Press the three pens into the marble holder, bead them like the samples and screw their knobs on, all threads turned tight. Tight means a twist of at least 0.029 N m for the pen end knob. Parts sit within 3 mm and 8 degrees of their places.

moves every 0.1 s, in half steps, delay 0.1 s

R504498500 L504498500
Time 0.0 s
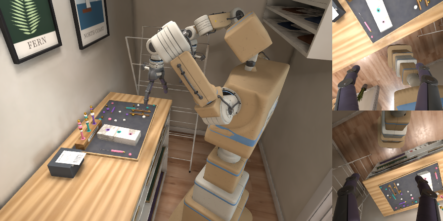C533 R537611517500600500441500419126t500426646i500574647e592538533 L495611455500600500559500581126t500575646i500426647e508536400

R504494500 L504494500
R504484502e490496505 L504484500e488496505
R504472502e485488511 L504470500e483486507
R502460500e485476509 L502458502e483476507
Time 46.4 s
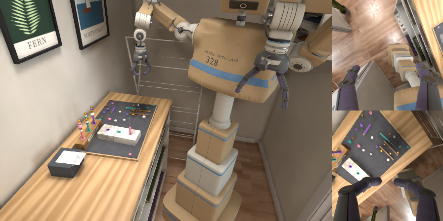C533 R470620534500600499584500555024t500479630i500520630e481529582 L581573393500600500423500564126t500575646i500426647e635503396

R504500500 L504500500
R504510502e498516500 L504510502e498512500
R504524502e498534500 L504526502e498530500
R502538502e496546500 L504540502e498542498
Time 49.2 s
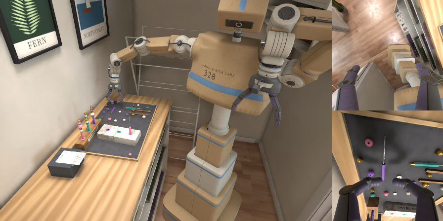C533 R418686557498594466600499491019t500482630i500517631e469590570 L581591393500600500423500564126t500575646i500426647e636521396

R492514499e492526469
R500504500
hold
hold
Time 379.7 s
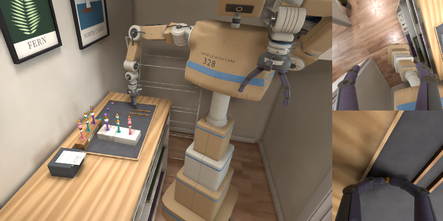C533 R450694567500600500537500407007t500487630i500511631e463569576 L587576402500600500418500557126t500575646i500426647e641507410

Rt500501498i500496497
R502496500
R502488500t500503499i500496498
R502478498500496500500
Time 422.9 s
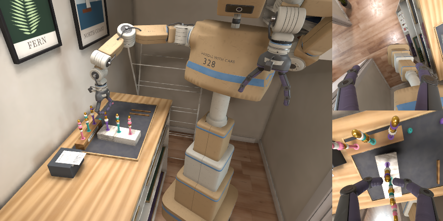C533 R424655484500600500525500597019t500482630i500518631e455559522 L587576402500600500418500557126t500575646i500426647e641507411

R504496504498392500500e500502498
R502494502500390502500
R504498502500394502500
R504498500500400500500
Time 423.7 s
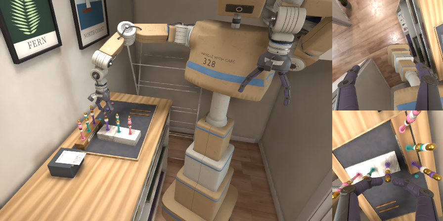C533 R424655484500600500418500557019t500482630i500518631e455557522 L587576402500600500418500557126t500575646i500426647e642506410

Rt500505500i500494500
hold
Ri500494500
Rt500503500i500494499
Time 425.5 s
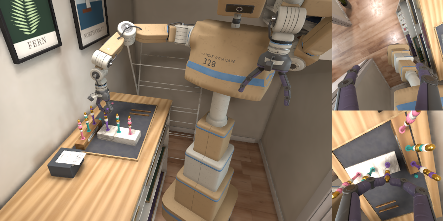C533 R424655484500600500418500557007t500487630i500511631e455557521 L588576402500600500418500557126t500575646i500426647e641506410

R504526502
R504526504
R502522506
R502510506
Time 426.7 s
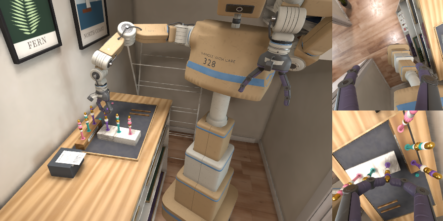C533 R424655484500600500433500574007t500488630i500511631e455559522 L587576402500600500418500557126t500575646i500426647e641506410

R504500502500608500500
R504500502500608500500
R504500502500610500500
R504500502500606500500
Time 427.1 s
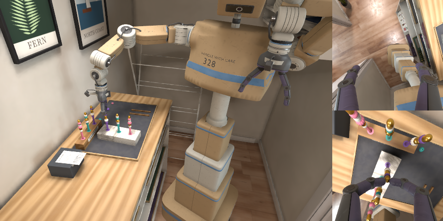C533 R424655484500600500507500600007t500488630i500511631e455562523 L587576402500600500418500557126t500575646i500426647e641506410

R504500502500608500500
R504500502500608500500
R502500502500608500500
R502500502500610500500e501508490
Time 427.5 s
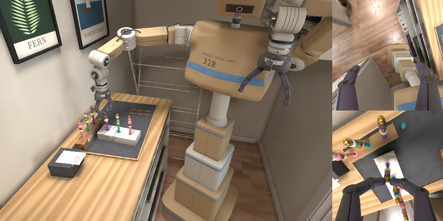C533 R424655484500600500576500565007t500488630i500511631e455565524 L587576402500600500418500557126t500575646i500426647e641506410

R504500502500608500500
R504500502500606500500e499504490
R502500504500608500500
R502500502500608500500e501502490
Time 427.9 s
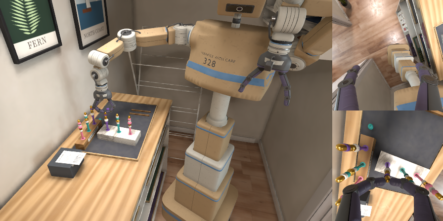C533 R424655484500600500599500489007t500488630i500511631e455566524 L587576402500600500418500557126t500575646i500426647e641506410

R502500502500608498500
R504500502500606500500e504500494
R504500504500608500500
R502500504500606500500e501500492
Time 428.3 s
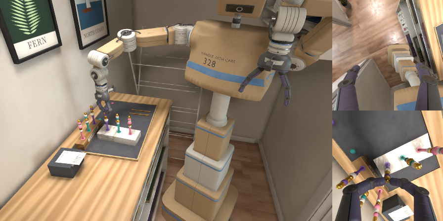C533 R424655484500600500561500421007t500488630i500511631e455566524 L587576401500600500418500557126t500575646i500426647e641506410

R502500504500602500500
R504500502500562500500
hold
R502500504500504500500
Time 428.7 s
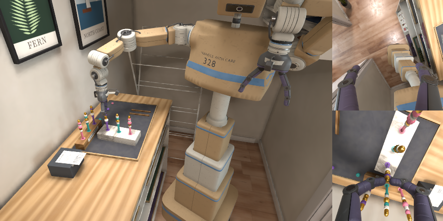C533 R424655484500600500508500400007t500488630i500511631e455566523 L587576401500600500418500557126t500575646i500426647e641506410

hold
Rt500522483i500467471
R504498504t500511493i500481489
R504496504t500499500i500499500
R502494502t500498500i500502500
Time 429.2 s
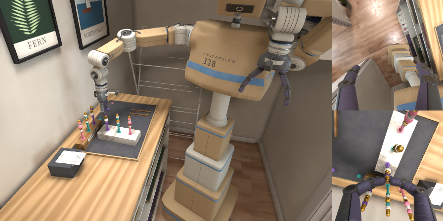C533 R424655484500600500507500400007t500487630i500510631e455566524 L587576401500600500418500557126t500575646i500426647e641506410

R504494502t500496500i500505500
R504490502t500494500i500508500e502492494
R504480502t500496500i500506500e502484496
R504478502e500484494
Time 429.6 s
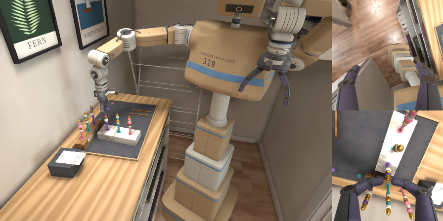C533 R424653484500600500507500400018t500482630i500517631e454564524 L587576402500600500418500557126t500575646i500426647e642507410

hold
hold
hold
Rt500506500i500494500
hold
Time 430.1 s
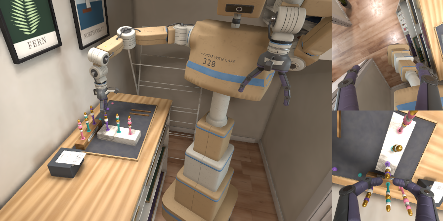C533 R424652484500600500507500400020t500482630i500518631e454563524 L587576402500600500418500557126t500575646i500426647e642506410

R506498502t500505500
Rt500503500i500494500
Rt500503500i500494500
Rt500503500i500494500
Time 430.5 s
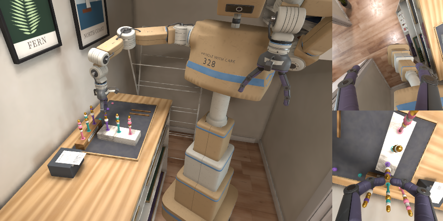C533 R424653484500600500507500400006t500488630i500511631e454563524 L587576402500600500418500557126t500575646i500426647e642506410

Rt500504500i500494499
Rt500504499
Rt500504500
Rt500501499i500497498
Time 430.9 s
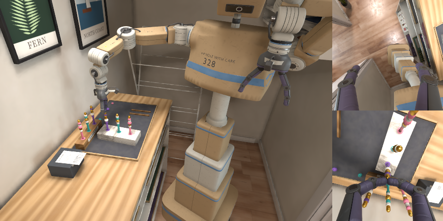C533 R424653484500600500507500400000t500492631i500506631e454563524 L587576402500600500418500557126t500575646i500426647e642506410

Rt500501498i500495497
R504498502t500501498
R504502502t500502499
R504504502i500496498
R504506502
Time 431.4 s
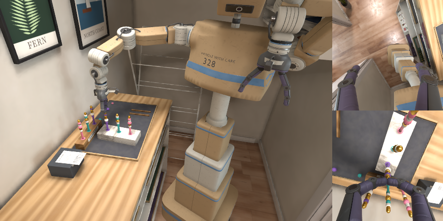C533 R424654484500600500507500400000t500492630i500505630e454563524 L587576402500600500418500557126t500575646i500426647e642506410

R504510502
R504516502t500507496i500489494
R504522502t500515490i500478484
R502524504t500521484i500470473
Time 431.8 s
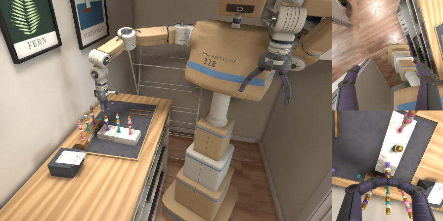C533 R424655484500600500507500400000t500493627i500504627e455564523 L588576402500600500418500557126t500575646i500426647e641506410

R500524504
R502518504t500520487
R502502506i500470476
R500488506
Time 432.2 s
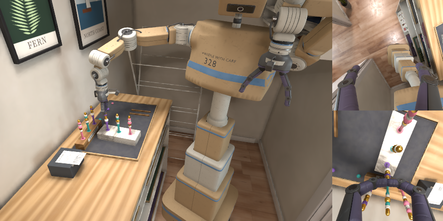C533 R424655484500600500507500400000t500494627i500504628e455564523 L588576401500600500418500557126t500575646i500426647e641507410

R502482504t500520485i500470473
R504478504i500470472
hold
hold
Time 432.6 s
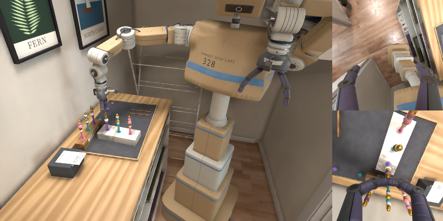C533 R424652484500600500507500400000t500494629i500504629e454563524 L587576402500600500418500557126t500575646i500426647e642506410

hold
R504496500
R506494500t500519484i500470472
R512488499t500509491i500483484e500488496
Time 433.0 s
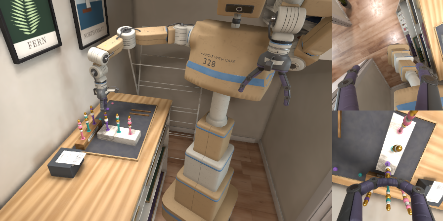C533 R424652484500600500507500400000t500494629i500504629e454563524 L587576401500600500418500557126t500575646i500426647e641506410

R528480498t500491499i500507498e500478506
R558476493t500477502i500525501e497476516
R587478489t500477504i500527503e497478518
R607482488i500520503e499484512
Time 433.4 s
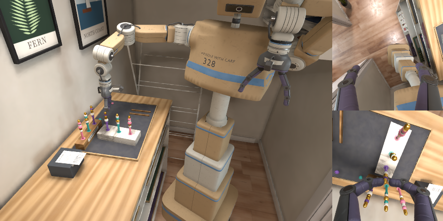C533 R435648482499600500507500400030t500475630i500521630e454557529 L587576402500600500418500557126t500575646i500426647e642506410

R609488487t500495501e502484498
R585490489i500502500e503484488
R554494494t500501499
R528496496
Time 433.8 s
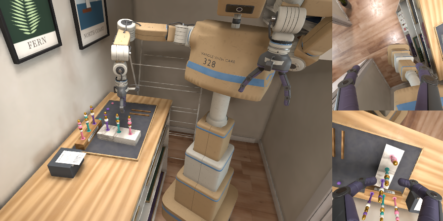C533 R453646480499600500507500400043t500470631i500529630e454554529 L587576401500600500418500557126t500575646i500426647e641506410

Rt500501499
hold
Rt500501500i500499500
R506496502t500496502i500507505
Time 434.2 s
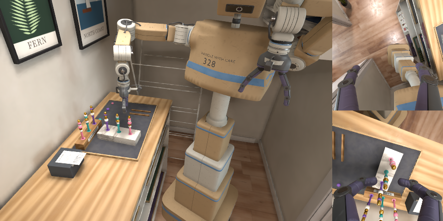C533 R454646480500600500507500400042t500471630i500529630e454555528 L587576402500600500418500557126t500575646i500426647e641506410

R514494499t500492507i500509508
R526492498t500492508
R546490494t500495505e505492482
R561486491e506480475
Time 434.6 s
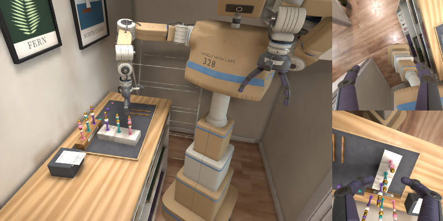C533 R459645479500600500507500400059t500462638i500538638e454554527 L587576402500600500418500557126t500575646i500426647e641506410

R569484491e508482471
R572484492e506490473
R570486493e508494469
R562488493e509490467
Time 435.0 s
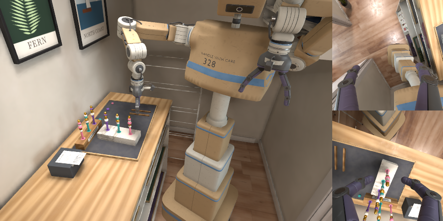C533 R474642477499600500507500400059t500462638i500538638e456551521 L587576401500600500418500557126t500575646i500426647e641506410

R548488494e510490471
R532492496e507488481
R516496499e503494490
hold
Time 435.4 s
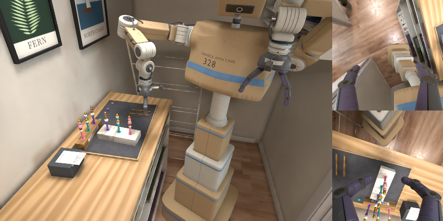C533 R481641475500600500507500400059t500462638i500538638e457548517 L588576401500600500418500557126t500575646i500426647e641506410

hold
hold
R502496502
R502496502
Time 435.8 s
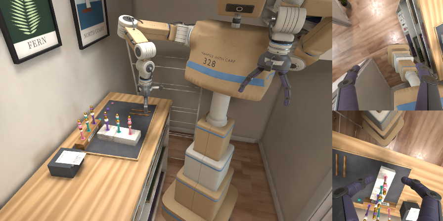C533 R481641475500600500507500400059t500462638i500538638e457548517 L587576401500600500418500557126t500575646i500426647e641506410

hold
hold
hold
hold
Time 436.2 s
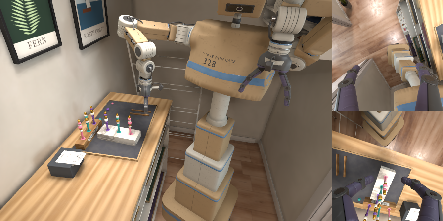C533 R481641475500600500507500400059t500462638i500538638e457548517 L587576401500600500418500557126t500575646i500426647e641506410

hold
hold
hold
hold
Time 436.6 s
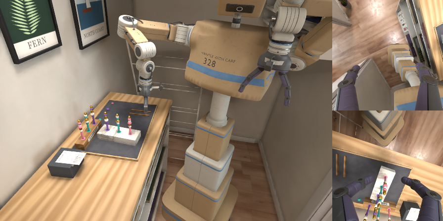C533 R481641475500600500507500400059t500462638i500538638e457548517 L587576401500600500418500557126t500575646i500426647e641506410

done
